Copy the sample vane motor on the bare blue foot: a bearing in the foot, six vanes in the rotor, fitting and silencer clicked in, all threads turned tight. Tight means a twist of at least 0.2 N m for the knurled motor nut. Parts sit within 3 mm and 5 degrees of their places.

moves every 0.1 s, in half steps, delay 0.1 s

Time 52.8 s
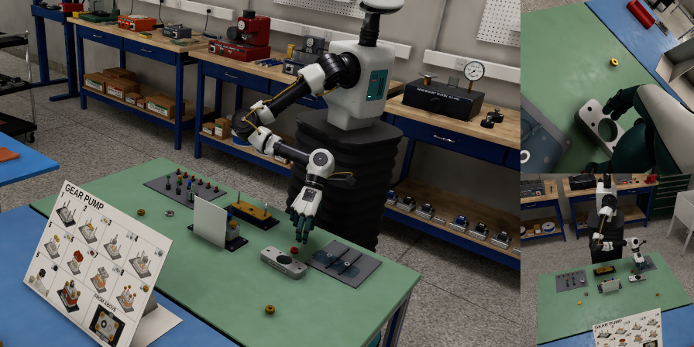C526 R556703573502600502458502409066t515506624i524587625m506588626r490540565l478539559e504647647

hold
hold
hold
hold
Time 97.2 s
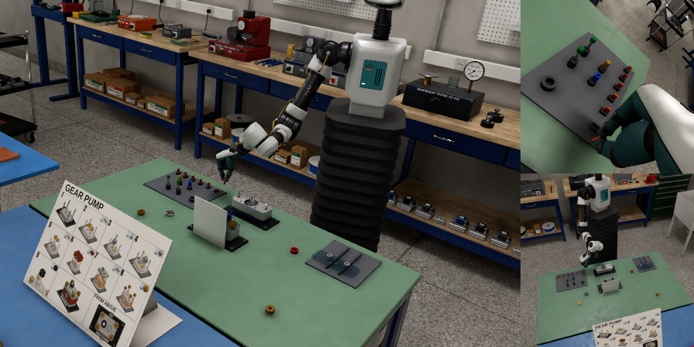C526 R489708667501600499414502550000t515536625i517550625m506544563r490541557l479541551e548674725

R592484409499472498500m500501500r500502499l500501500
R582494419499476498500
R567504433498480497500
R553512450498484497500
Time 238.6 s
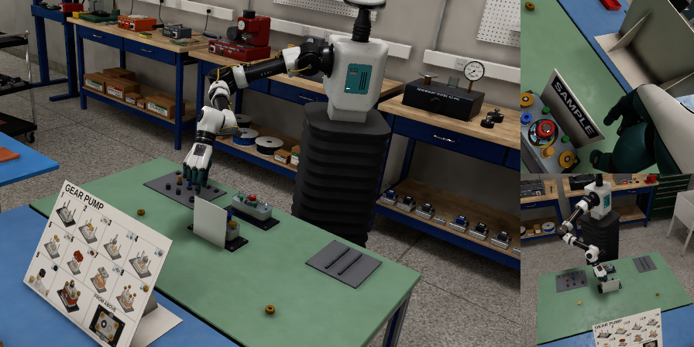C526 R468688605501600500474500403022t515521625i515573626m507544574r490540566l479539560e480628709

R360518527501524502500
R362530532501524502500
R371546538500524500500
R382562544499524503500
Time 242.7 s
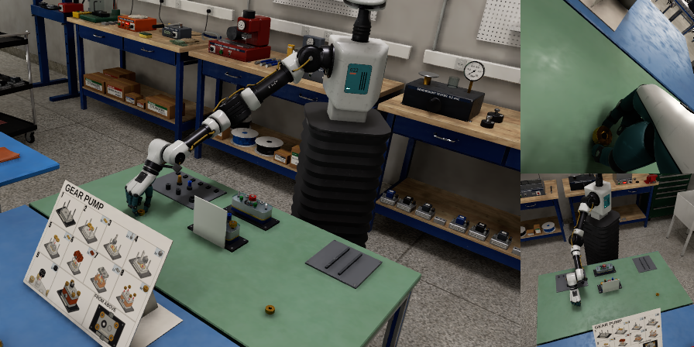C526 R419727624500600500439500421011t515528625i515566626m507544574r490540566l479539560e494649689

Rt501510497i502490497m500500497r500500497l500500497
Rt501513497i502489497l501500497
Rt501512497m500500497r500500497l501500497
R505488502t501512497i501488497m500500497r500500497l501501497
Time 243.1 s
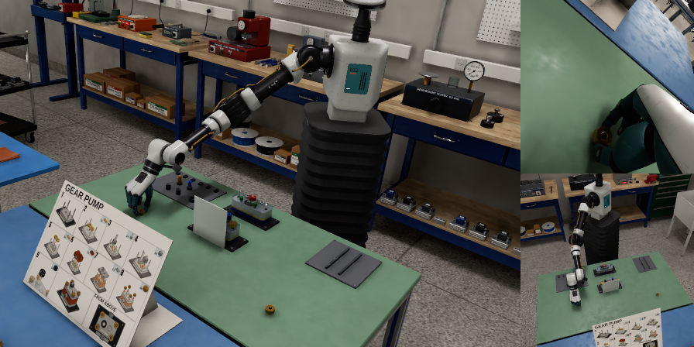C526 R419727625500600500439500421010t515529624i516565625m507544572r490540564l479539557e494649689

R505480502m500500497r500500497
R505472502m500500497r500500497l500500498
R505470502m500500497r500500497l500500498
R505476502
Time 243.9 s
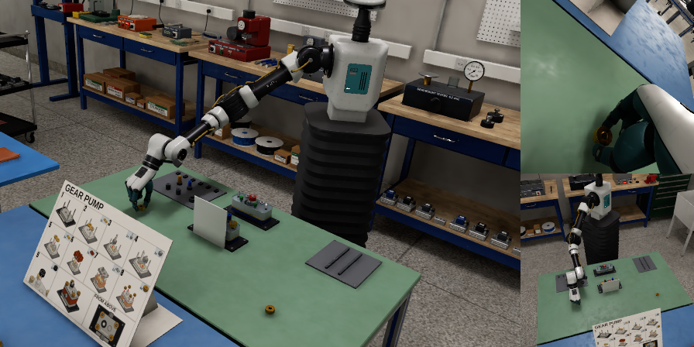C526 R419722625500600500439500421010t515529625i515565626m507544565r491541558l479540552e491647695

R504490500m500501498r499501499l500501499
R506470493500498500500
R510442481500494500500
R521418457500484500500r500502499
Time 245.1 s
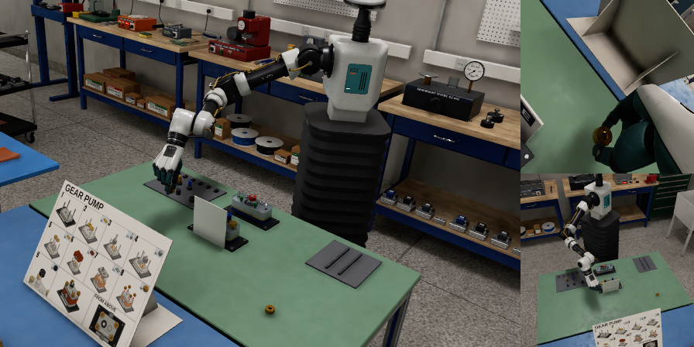C526 R451690603499600500474499404011t515529625i515565626m507545563r490543556l478542551e483635703

R652476492499466498500
R654486502499466498500
R655492510499466498500
R655500521499466498500
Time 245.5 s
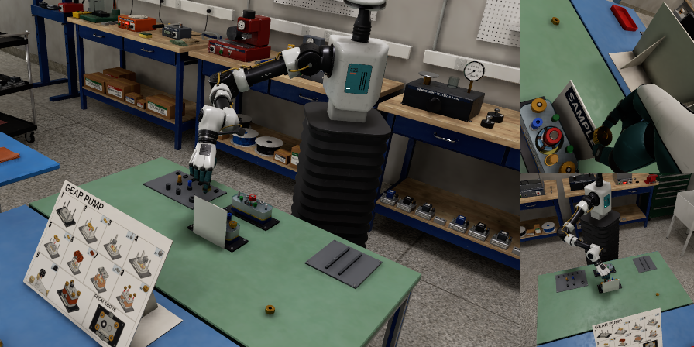C526 R476686602499600499493499400011t515529625i515565626m507545563r490543556l478542551e481631707

R653508531499466498500
R645518543500466500500
R639528554500466500500
R624540566500468500500
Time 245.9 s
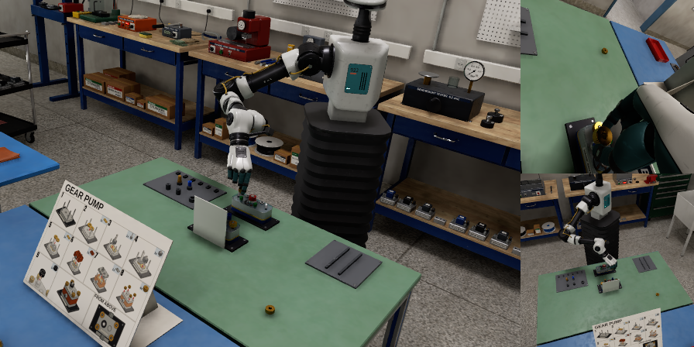C526 R508689608499600498518499402011t515529625i515565626m507545563r490543556l478542551e486641711

R604548576501470497500
R571552579501472497500
R542550571500478500500
R519550546500486500500
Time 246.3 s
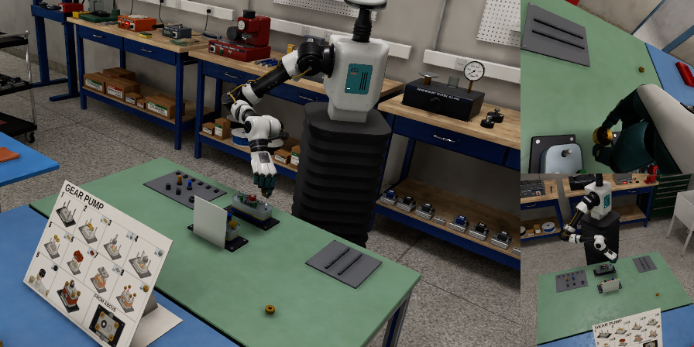C526 R525698623500600498537498407011t515529625i515565626m507545563r490543556l478542551e494651721

R509546522
R504530505
R504512498502498499500
hold
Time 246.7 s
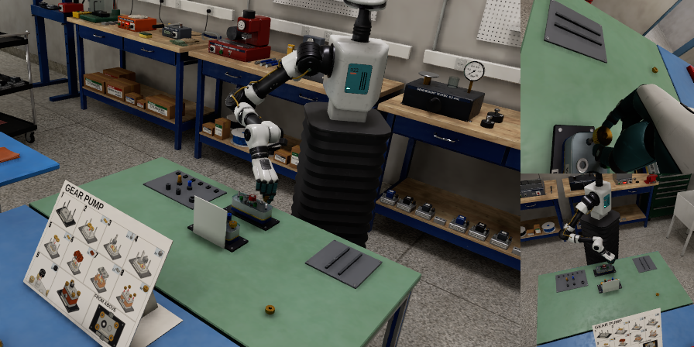C526 R527705628500600498541498409011t515529625i515565626m507545563r490543556l478542551e498654728

hold
hold
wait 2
R500500496
hold
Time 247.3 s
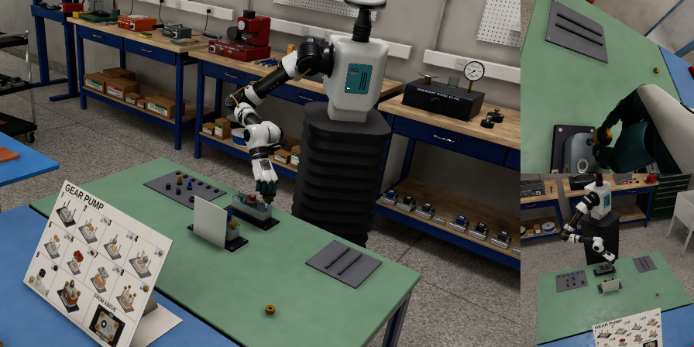C526 R527705627500600498541498409011t515529625i515565626m507545563r490543556l478542551e498654727

hold
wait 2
R502500499
R504502498498500501500
R504506498
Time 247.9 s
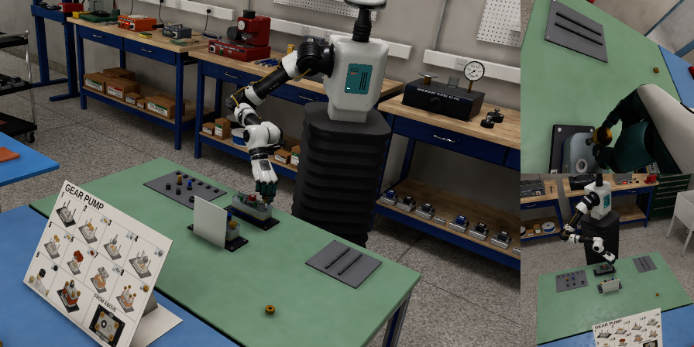C526 R526706627500600498541498409011t515529625i515565626m507545563r490543556l478542551e498654727

R504508498
R502510499
R502510499
R502510499
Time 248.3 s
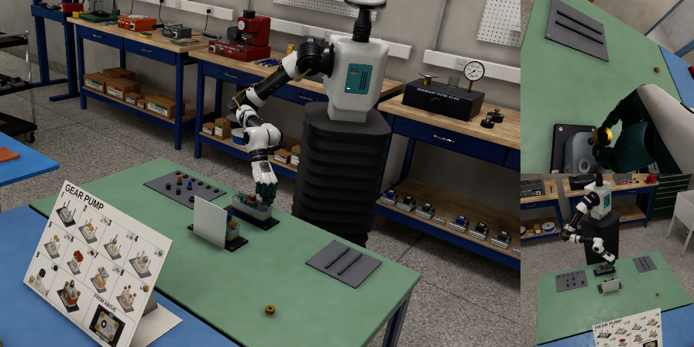C526 R527708627500600498541498409011t515529625i515565626m507545563r490543556l478542551e500656728

R503510497
R503510497
R503510497
hold
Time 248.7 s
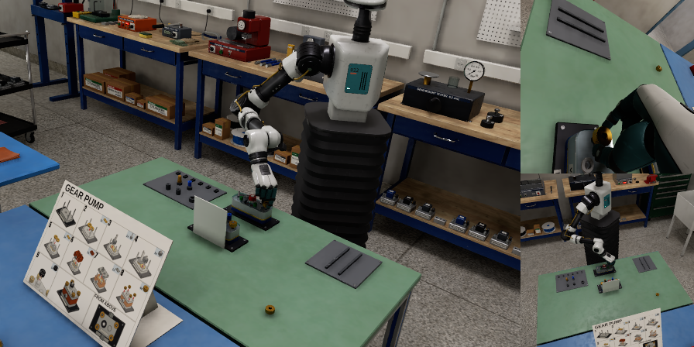C526 R527710627500600498541498409011t515529625i515564626m507545563r490543556l478542551e503659728

R502498499
hold
hold
hold
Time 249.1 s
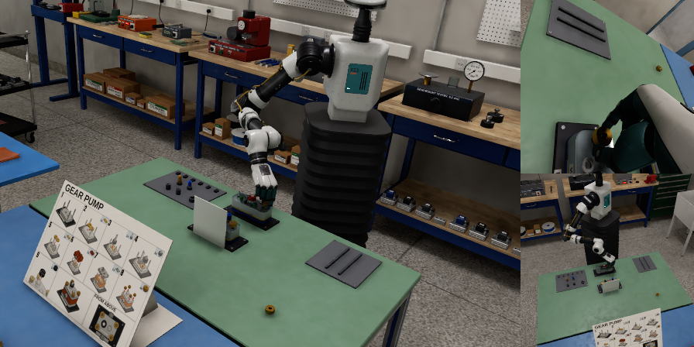C526 R527710627500600497541498409011t515529625i515564626m507545563r490543556l478542551e503659728

hold
hold
R503500497501538502500
R503500497501574502500
R504500498500600500500
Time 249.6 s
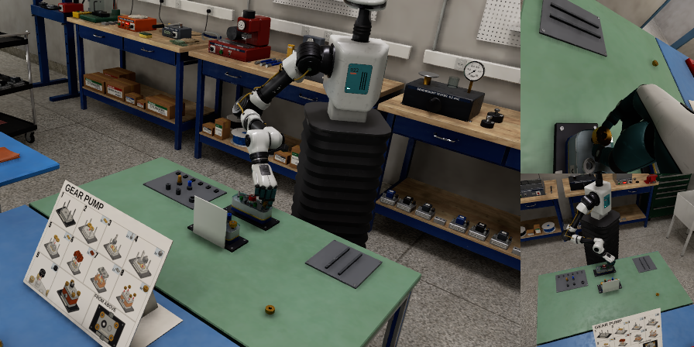C526 R527710627499600498529498404011t515528625i515564625m507545563r490543556l478542551e505661729

R503500497500604500500
R503500497500580500500
R503500497501542502500
hold
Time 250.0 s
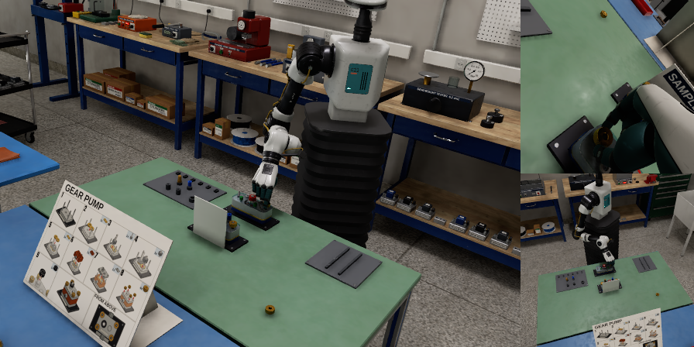C526 R527710627499600498472498404011t513529624i515564625m507545563r490543556l478542551e536677730

Rt505512497
hold
Rt502508498i501493498
R501498497t499502500i500498500
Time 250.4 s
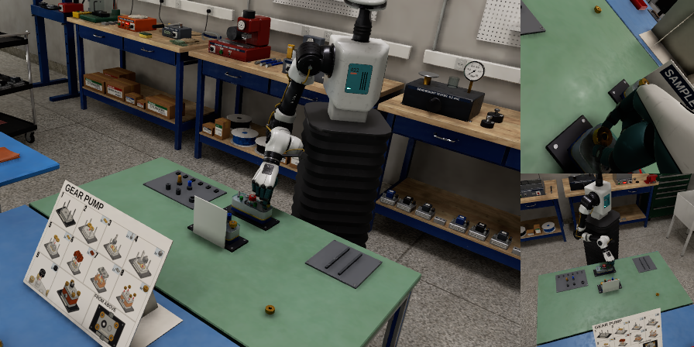C526 R527710627498600498469498405011t514528625i515564625m507545563r490543556l478542551e539678729

Rt499499500i500502500
Rt499497500i500504500
Rt499496500i500504500
hold
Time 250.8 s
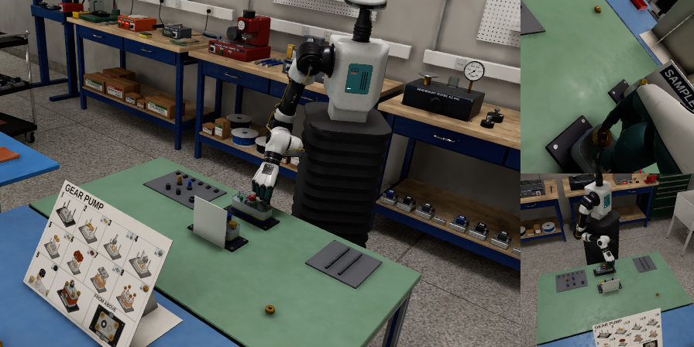C526 R527710627498600499469498405015t513525625i515566626m507545563r490543556l478542551e539678729

Rt500499500i500502500m500499502r500499501l500499501
Rt501501500m500499506r500500503l501498503
R506498510502500499500m499498507r500498506l501498505
R511498526503500497500t502501500m499499507r500499503l500499504
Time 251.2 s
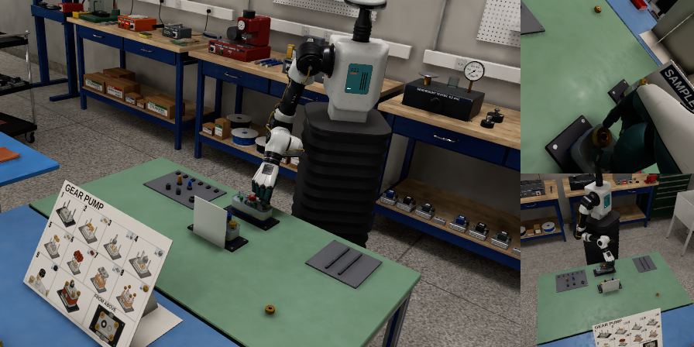C526 R527710627498600499469498405018t513524625i515569626m507544565r490542557l478541552e539678729

R498498531m499500505r500497504
R471498525r500498503l500500502
R459500495i500491499
R466498458i501491499m500500501r500500502l501500502
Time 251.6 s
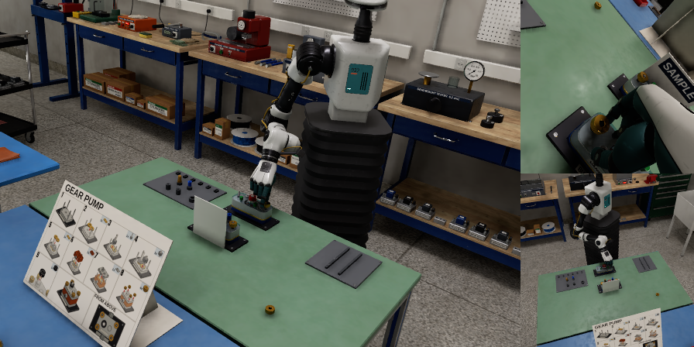C526 R524711632500600500469500405018t515524625i515573626m506543572r490539563l478539557e533675734

R496496441i500497500
R527496450t499508499i500500499m500500501r500501501l500500502
R552496464t500518498i499501500r500501501l500500501
R561494471t507525498i500501500
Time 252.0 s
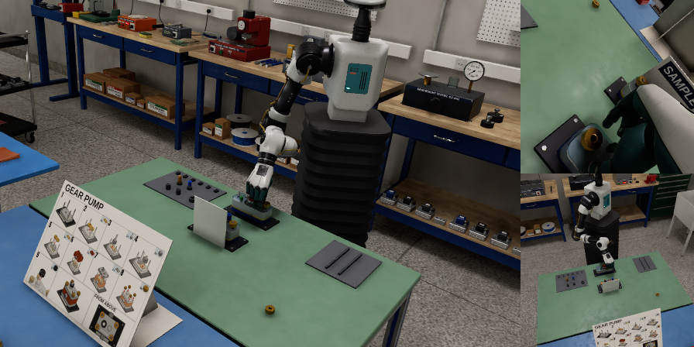C526 R524711625500600501469501405032t508508625i515568625m506543573r490540565l478539559e532677727

R554498504t506516498r500500501
R539496538t508518498
R509498555t502505499
R477498544t500497501m500500501
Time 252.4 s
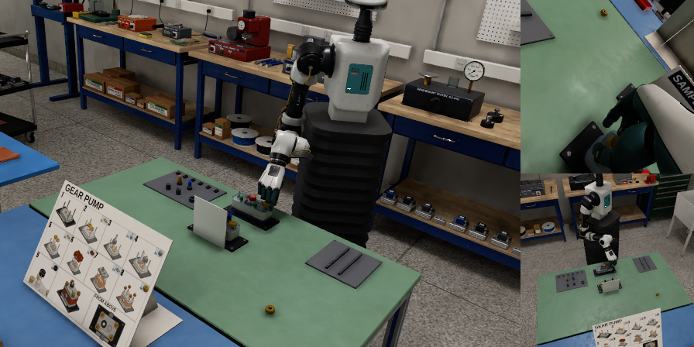C526 R533710627500600500469500405010t516531623i515569625m506543573r490540566l478539559e548680726

R452498526t498494501
R440500518
R446500494i499491499
R464498459i500489498
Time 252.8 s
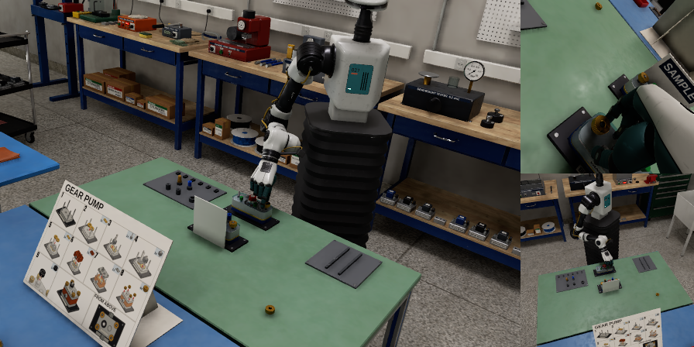C526 R524711632500600500470500405017t515525624i515573626m506543574r490540566l478539559e533675734

R498496442i499497499l501500501
R531498453i499500500
R555498471
R562496481500500500500t504501500
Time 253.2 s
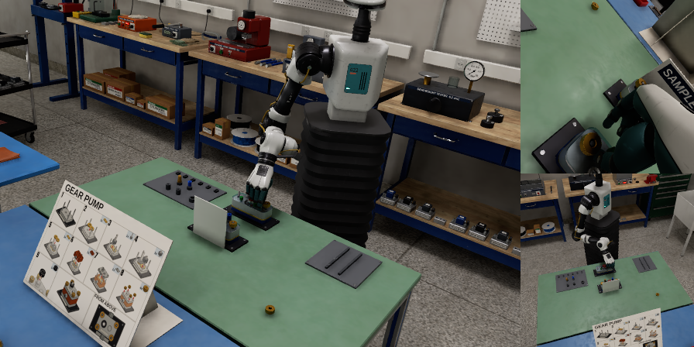C526 R524711624500600500469500405018t508523624i515568625m506543574r490540566l479539560e532677726

R557496507t512505501
R544496538t514512500
R509500553t504506500
R474498543t500501500
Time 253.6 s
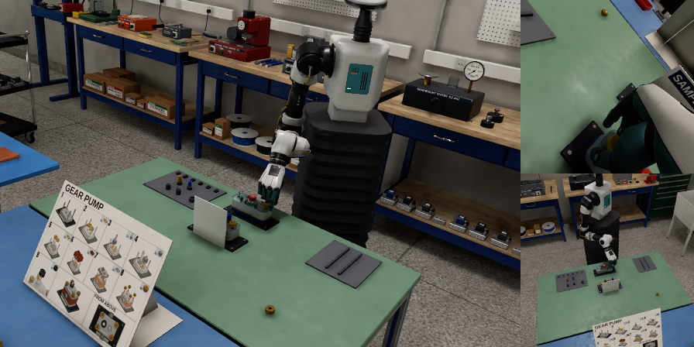C526 R533710627500600500469500405016t517525624i515569625m506543574r490540566l479539560e548680726

R450498525t498499500
R440500518t498499500
R446502494i499491499
R462498459i500490499
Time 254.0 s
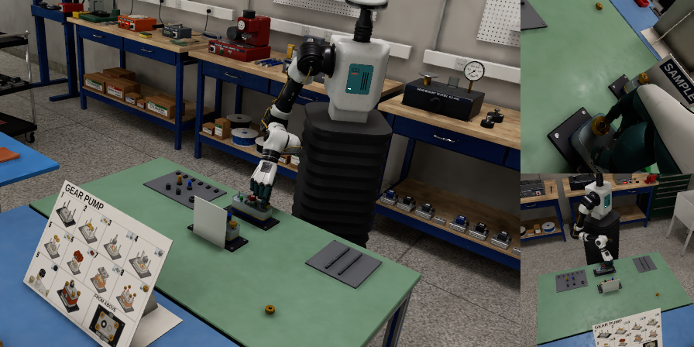C526 R524711632500600500470500405018t516525624i515573626m506543574r490540566l479539560e533675734

R496494443i500497500
R529496449t499508499
R554496463t500518498i500501500
R561494471t506524498
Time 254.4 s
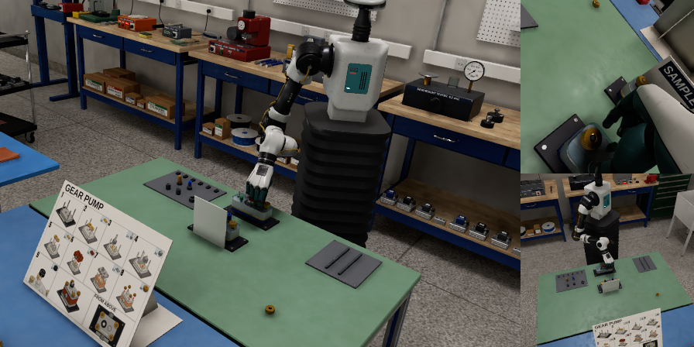C526 R524710624500600500470500405028t511513625i515568626m506543574r490540566l479539560e531676727

R554498504t506515498
R539496538t507517498
R509498555t503506499
R477498544t500497501
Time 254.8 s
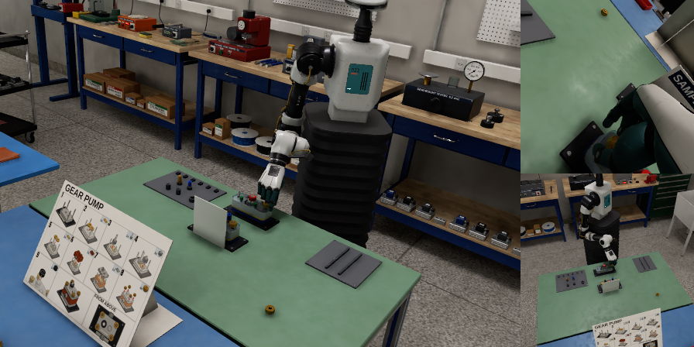C526 R533710627500600500469500405011t516530623i515569626m506543574r490540566l479539560e548680726

R452498526t499495501
R440500518t499495501
R446500494i499491499
R464498459i499489498
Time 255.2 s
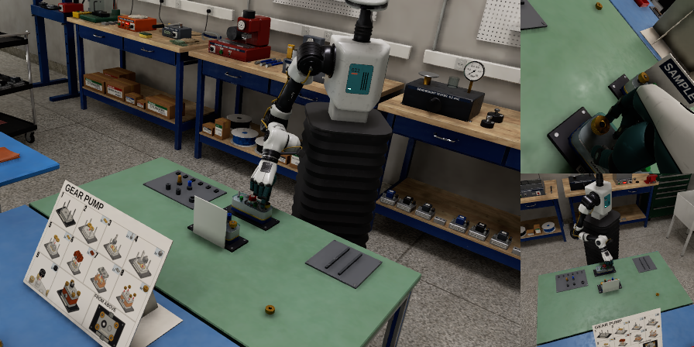C526 R524711632500600500470500405017t516526624i515573626m506543574r490540566l479539560e533675734

R497496441i500497499
R531498453
R555498471i500501500
R563496481
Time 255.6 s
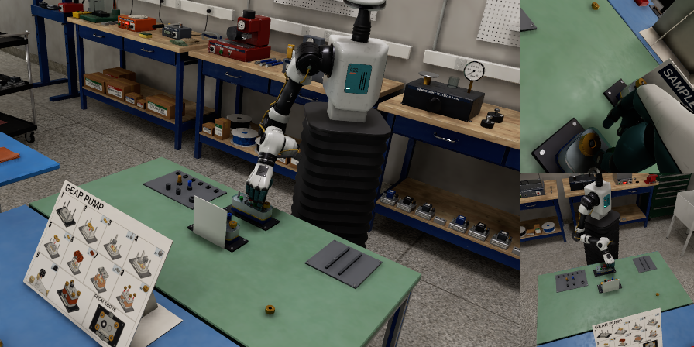C526 R523711624500600501470500405018t508522624i515568625m506543574r490540566l479539560e532677726

R557496507t511505500
R542496539t513512500
R509500553t504506500
R474498543t500501500
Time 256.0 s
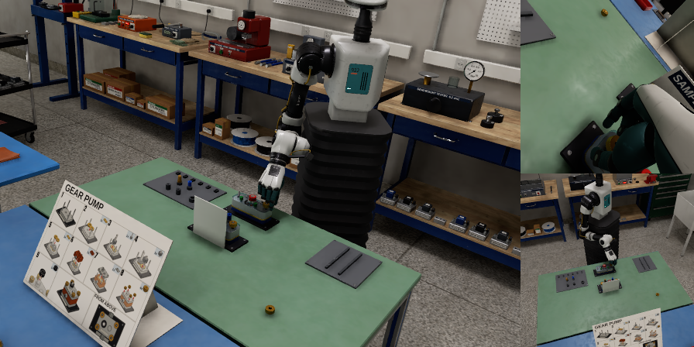C526 R533710627500600500469500405015t517525624i515568625m506543574r490540566l479539560e548680726

R450498525t498499500
R440500518i499500500
R446500494i499491499
R464498459i500490499
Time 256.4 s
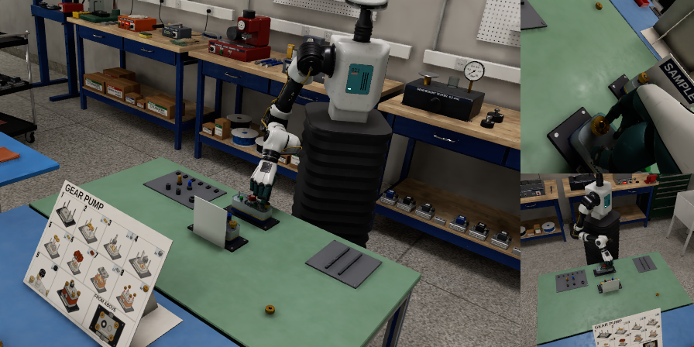C526 R524711632500600500470500405018t516525624i515573626m506543574r490540566l479539560e533675734

R498496442i500497500
R530496451t499509499
R541494479t501519498i500501500
R535492505t507525498
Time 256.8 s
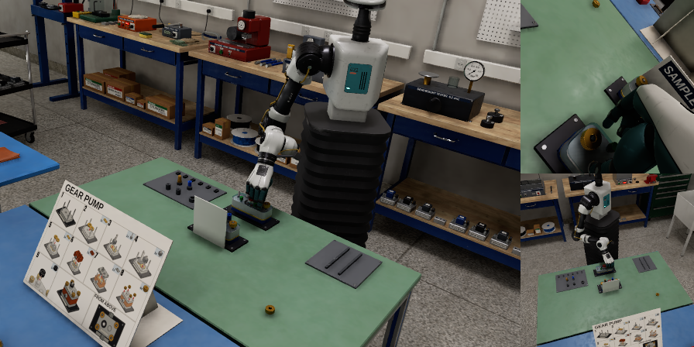C526 R524711625500600500470500405028t510512625i515568625m506543574r490540566l479539560e531677726

R517498521t505513498
R508498514t506511499
Rt505507499
hold
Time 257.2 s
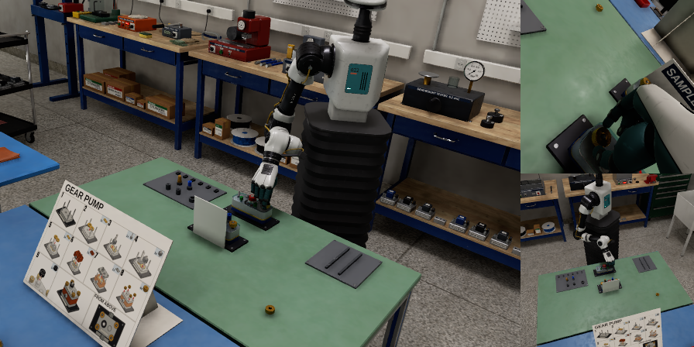C526 R527710627500600500470500405014t514527624i515569625m506543574r490540566l479539560e537678728

Rt504504499
R505498502t503503500
R509498516t502502500
R506498530t501501500
